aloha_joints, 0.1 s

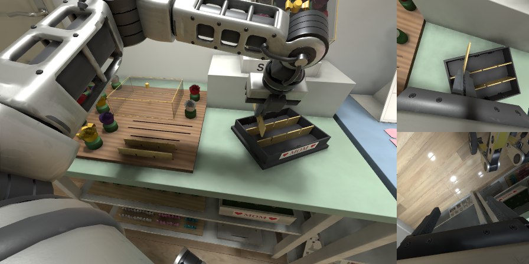R joints 133 105 -105 141 -75 115 -139, 221 -360 93, 0 0 -100, 0 100 0, 110. L joints 111 23 -104 99 -96 86 101, 499 93 94, 37 18 -91, 44 -90 0, 2. Torso joints 227. Base. Head 32 42. Camera 111 44 346, 62 39 -68, 53 -85 0
[1.938, 0.405, -1.814, 1.724, -1.676, 1.501, 1.755, 0.02, 2.326, 1.830, -1.839, 2.459, -1.310, 2.002, -2.430, 1.00, 0.227, 0.000, 0.000, 0.000, 0.561, 0.741]

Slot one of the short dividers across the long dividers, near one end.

[1.918, 0.268, -1.816, 1.550, -1.653, 1.556, 1.861, 0.00, 2.325, 1.831, -1.839, 2.459, -1.310, 2.002, -2.430, 1.00, 0.227, 0.000, 0.000, 0.000, 0.561, 0.741]
